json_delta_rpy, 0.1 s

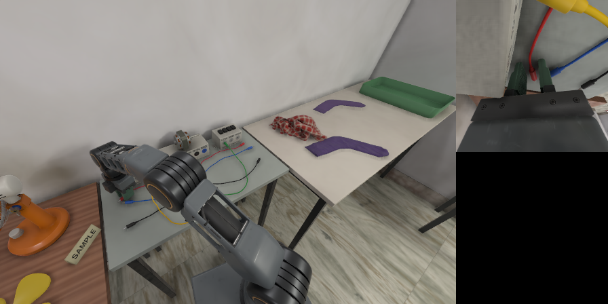R 517 367 16, -6 8 -99, -75 -66 -1, 24. Base. Camera 18 137 589, 68 -26 -68, -36 -93 0

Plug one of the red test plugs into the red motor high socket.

{"arm": {"grip": 0.00}}
